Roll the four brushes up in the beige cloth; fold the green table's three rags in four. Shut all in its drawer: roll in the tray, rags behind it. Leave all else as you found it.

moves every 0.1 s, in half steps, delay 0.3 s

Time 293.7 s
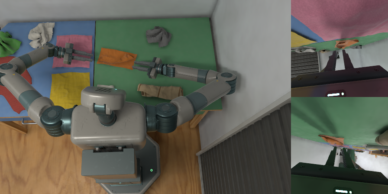C570 R479868437412536532466500406025e604805378 L411869449593536500500500600025e322796384

R499494508502528498500 L502494502506464501500
R501492510500530496500 L502494502504460502500
R501492512500530496500 L503492506504460502500
R503492514500530496500e488558463 L505494508502462502497
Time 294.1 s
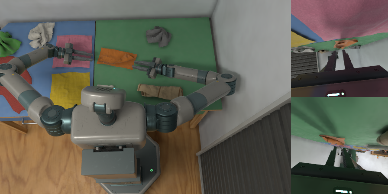C570 R479868438415536538460501408028e604810374 L412868450593536507492499600025e318795380

R504492516498530496500e485558467 L507494507500462502497
R505492514498530496500 L509494507500462504500
R505490514495530494500 L509494505498462504500
R505492514495528494500 L509494505498464504500
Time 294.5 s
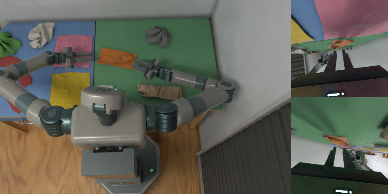C570 R479867440423539551445501416028e603819367 L412868451589537529470497595022e312796371

R504490516495528494500 L509496505496466502500
R504492516495528494500 L509496507494466503500
R504490518494528497500 L511496507494468503500
R506492516491528495503 L511496507494468505497
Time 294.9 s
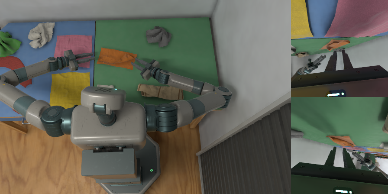C570 R480866443434542562432501427028e600826365 L414867452579539547451497587022e310799366

R506492518491526495500 L513496505492470505497
R506492518491526495500 L513496505490470505500
R508492517489526495500 L515498507488470503500e515526511
R510490519487526495500 L515498509488472505500e520524518
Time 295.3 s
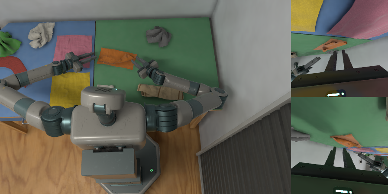C570 R480865446446547570421501438031e595831367 L415867453569542559436498576019e310803363

R514488521485526495500 L517498508485472508500
R516488522485526493503 L519496510483472510497
R520490524483526494500 L523498510479472512500
R523490526481528494500 L525500510477472514500
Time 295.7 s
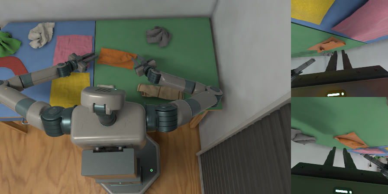C570 R482863450459554574412499452031e589833372 L418867455555549567422501563019e313806366

R527488527479528492500 L527498509475474515500
R529488527477528492500 L529498509473474515500
R533488529475528492500 L529498509471474515500
R533488529475528494503 L531498509471472515497
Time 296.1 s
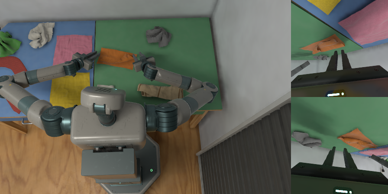C570 R485862454471561574406498465034e583833379 L421867457542560568414503551016e319806376

R535488529475528494500 L531498509471472515500
R533488527477526494500 L531498509471472515500
R533488525477526494500e466486540 L529498509471472513500
R532488523480524496500e467488535 L529498507471470511500
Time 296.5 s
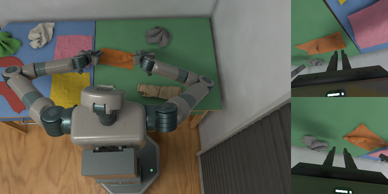C570 R490860459485572568402498480037e578831387 L426867459527573563407503537013e330804390

R532490521480524496500 L529498507473470509500
R530490519482522498503 L529496507477470506497
R528492517484522498500 L529496505480470504500
R526492516484522500500 L526496503482470502500
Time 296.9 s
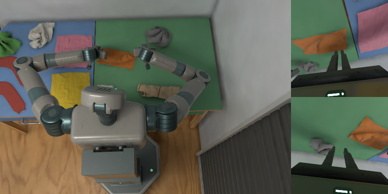C570 R496859464498581558400499497037e573828393 L431867461510585552402500518013e344802401

R521492514486520501500 L524498502484468500500
R519492512488518501500 L522498504486468497500
R519494510490518503500 L520500502487468495500
R519494510490518501500 L520500502487468495500
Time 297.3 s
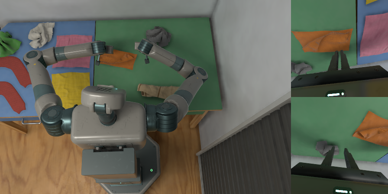C570 R500858467504586551400500508040e570826397 L436867462501590543400500503010e355802408

R519494508490516503500 L520500502487468495500
R517494510492516501500 L520500504487468495503
R519494508492516503500 L520502502489468495503
R517496510492516501500e493482515 L520502502489468495500
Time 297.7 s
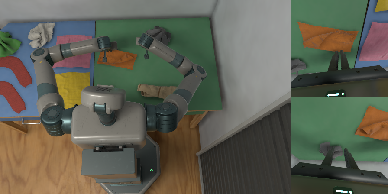C570 R504857469508590544402499519040e568825399 L440867463496594535402502482010e362803411

R519494508492518503500e498474518 L518504502489468495496
R517494508490516501500e500470520 L520504502489468495500
R517494508490516503500e502472518 L518504502489466495500
R517494508492516503500e500472516 L520504502489466495500
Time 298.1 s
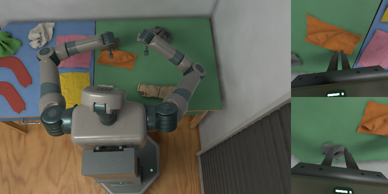C570 R507857471511592538404499528040e567822401 L443868464492596527407503464008e369804413

R517494506492516503500e501474514 L518504502489466495500
R515494507492514503500e501474514 L518506500489466493500
R515496507492514503500e501474514 L516506500491466493503
R515496507492514503500e501474514 L516506500491464493503
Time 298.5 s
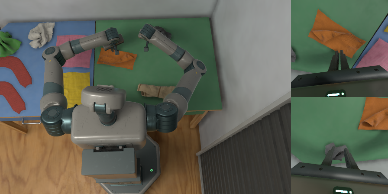C570 R510856473513594533407500536040e568818404 L446868464491597520414502449008e376806414

R513496505492514503500e501476512 L516506502491464493497
R513496505494512503500e501476512 L516508502493464493500
R513494505494512503500e501476512 L516506500493464493500
R513494505494512503500e503476510 L516508500493464493500
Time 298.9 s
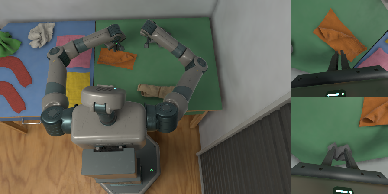C570 R512856474514595528410500544040e568813406 L449870465491599513426502432010e381807415

R512496503494512503500e503478510 L516508498493462493500
R510496503494510503500e503478508 L516508500493462491500
R510496501494510505500 L514508499495462492504
R510496501494510505500 L512508501495460492504
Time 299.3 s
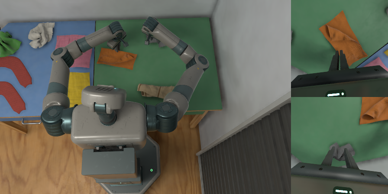C570 R515855475514596522414501551040e569809407 L452872465494600506445501417006e386809415

R510496501494510505500 L514508499495460492497
R508498499496508504500 L512510499495462492500
L508506499497472494500
hold
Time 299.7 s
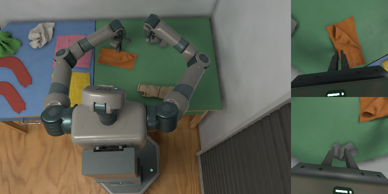C570 R517855476513597518417500556040e570807408 L455873466497600501465500406003e388812414

hold
hold
hold
hold
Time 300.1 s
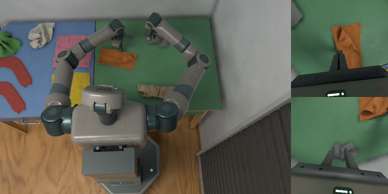C570 R518855476512598517418500558040e571808407 L456874466499600500477500403003e389813413

hold
hold
hold
R496496498 L498496496
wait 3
L498514496500492498500
L497530494500486498500
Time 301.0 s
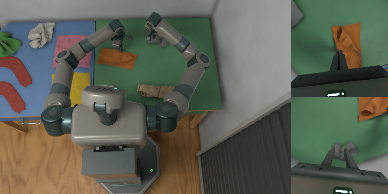C570 R517855476512598517418500558040e570808408 L456874466500600500477500403003e389813413

L497540490500478500500
L501534488500476500500
L504520481500472500500
L510510475500470500500
L517508464500466500500
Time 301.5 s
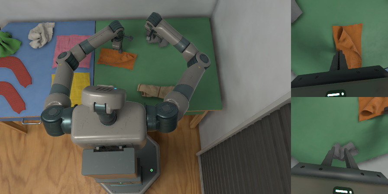C570 R517855476512598517418500558040e570807408 L456879465500600500485500401003e389817412

L524502461500464500500
L530500457500462500500
L530498455500464500500
L526498455500464500500
